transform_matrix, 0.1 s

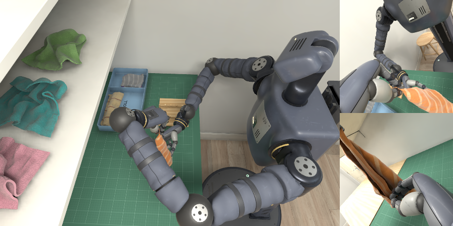R 448 35 930, -16 96 -24, 99 17 0, 0, tips 15 45 122, 24 54 124, 6 53 123, -10 43 56, -22 42 51. L 484 55 1128, -3 -17 -98, 73 67 -14, 0, tips 11 -39 125, 23 -44 124, 7 -50 126, -10 -43 56, -22 -42 51. Base. Camera 425 547 1840, 3 -63 -78, -100 -5 0
right matrix: -0.043 0.986 -0.163 0.448 0.237 0.168 0.957 0.035 0.971 0.002 -0.241 0.930; gripper: 0.000; thumb: 0.015 0.045 0.122; index: 0.024 0.054 0.124; middle: 0.006 0.053 0.123; ring: -0.010 0.043 0.056; little: -0.022 0.042 0.051
left matrix: -0.685 0.728 -0.033 0.484 0.721 0.671 -0.170 0.055 -0.102 -0.140 -0.985 1.128; gripper: 0.000; thumb: 0.011 -0.039 0.125; index: 0.023 -0.044 0.124; middle: 0.007 -0.050 0.126; ring: -0.010 -0.043 0.056; little: -0.022 -0.042 0.051
base: 0.000 0.000 0.000

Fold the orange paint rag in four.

right matrix: -0.026 0.995 -0.096 0.448 0.231 0.099 0.968 0.026 0.973 0.003 -0.232 0.931; thumb: 0.015 0.040 0.123; index: 0.024 0.056 0.125; middle: 0.006 0.056 0.124; ring: -0.010 0.042 0.060; little: -0.021 0.041 0.054
left matrix: -0.685 0.728 -0.033 0.484 0.722 0.671 -0.170 0.055 -0.102 -0.140 -0.985 1.129; thumb: 0.017 -0.057 0.119; index: 0.022 -0.041 0.122; middle: 0.006 -0.043 0.122; little: -0.021 -0.042 0.051
